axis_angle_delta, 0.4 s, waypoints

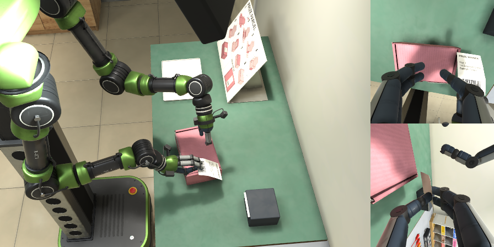R 502 -141 159, 95 8 -31, 31 5 95, 0, tips 0 -7 144, 12 5 146, -12 5 146. L 540 -29 183, 3 1 -100, 15 -99 0, 30, tips 0 24 145, 12 -23 147, -12 -23 147. Base. Camera 447 -878 1434, 1 59 -80, 100 -6 -3

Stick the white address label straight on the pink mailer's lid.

right position: -4.1 9.8 -0.3; rotation: -0.03 -0.11 0.99 4.0; thumb: 0.0 0.8 -0.4; index: 0.0 -0.8 -0.4; middle: 0.0 -0.8 -0.4
left position: 0.1 0.0 -0.1; gripper: 3.0; thumb: 0.0 0.0 0.0; index: 0.0 0.0 0.0; middle: 0.0 0.0 0.0
base: 0.0 0.0 0.0
